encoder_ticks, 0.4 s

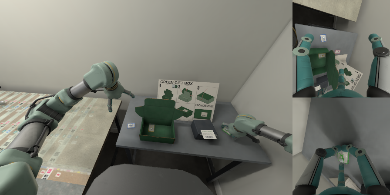R joints 62 58 -91 76 67 -65 -47, 549 -540 18, 31 -35 -89, -13 91 -40, 38, tips 0 -8 146, 7 4 146, -55 33 146. L joints 68 36 -52 118 115 -150 -16, 541 209 285, 46 10 -88, 65 65 40, 142, tips 0 82 147, 71 -41 147, -71 -41 147. Torso joints 418. Base. Head 6 41. Camera 110 7 681, 75 8 -66, 10 -99 0
2756,2713,1013,2913,2813,1304,1510,38,0,-8,146,7,4,146,-55,33,146,2819,2463,1453,3392,3358,344,1864,142,0,82,147,71,-41,147,-71,-41,147,418,0,0,2048,2113,2517

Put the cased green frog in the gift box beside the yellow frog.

2825,2756,997,3039,2855,1209,1551,23,0,-6,145,4,4,145,-47,28,148,2820,2464,1452,3393,3360,344,1865,142,0,82,147,71,-41,147,-71,-41,147,418,0,0,2048,2114,2517
